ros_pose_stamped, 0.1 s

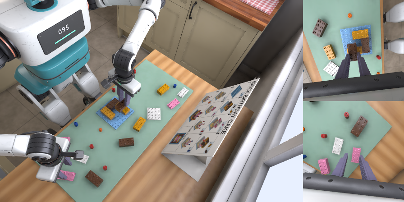R 432 -339 61, 0 1 -100, 43 -90 -1, 40. L 423 16 92, 0 0 -100, -100 7 0, 24. Base. Camera 723 -365 866, -22 50 -84, 82 56 12
right_pose: {position: {x: 0.4320, y: -0.3395, z: 0.0607}, orientation: {x: -0.975, y: -0.222, z: -0.001, w: 0.003}}
right_gripper: {position: 0.0395}
left_pose: {position: {x: 0.4229, y: 0.0156, z: 0.0917}, orientation: {x: -0.683, y: 0.731, z: 0.001, w: 0.001}}
left_gripper: {position: 0.0245}
base: {forward: 0.0000, left: 0.0000, turn_left: 0.000}

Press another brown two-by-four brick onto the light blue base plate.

right_pose: {position: {x: 0.4323, y: -0.3524, z: 0.0577}, orientation: {x: -0.974, y: -0.228, z: -0.001, w: 0.001}}
left_pose: {position: {x: 0.4308, y: -0.0201, z: 0.0857}, orientation: {x: -0.682, y: 0.731, z: -0.003, w: 0.000}}
left_gripper: {position: 0.0000}
base: {forward: -0.0001, left: 0.0000, turn_left: 0.000}
